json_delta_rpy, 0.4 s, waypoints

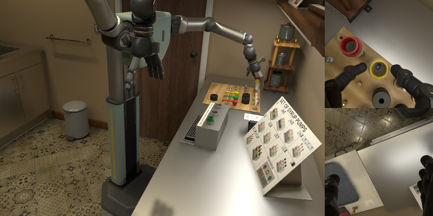R 449 -498 1320, 0 0 -100, 0 100 0, 126, tips 0 -75 145, 23 74 147, 0 74 147, -23 74 147. L 534 708 1003, 31 39 -87, 78 -63 0, 38, tips 0 29 145, 23 -103 129, 0 -27 147, -23 -103 129. Base. Camera 966 -1146 1626, -50 74 -44, 82 57 3

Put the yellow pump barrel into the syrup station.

{"right": {"rotation": {"roll": 0.0, "pitch": -0.1, "yaw": 0.0}}, "left": {"position": {"x": 0.5, "y": -0.4, "z": -3.6}, "rotation": {"roll": 0.0, "pitch": -0.1, "yaw": 0.0}, "grip": 0.09, "thumb": {"thumb_x": 0.0, "thumb_y": -12.5, "thumb_z": -2.4}, "index": {"index_x": 0.0, "index_y": 4.5, "index_z": 3.5}, "middle": {"middle_x": 0.0, "middle_y": 17.2, "middle_z": -4.2}, "ring": {"ring_x": 0.0, "ring_y": 4.0, "ring_z": 4.0}}}
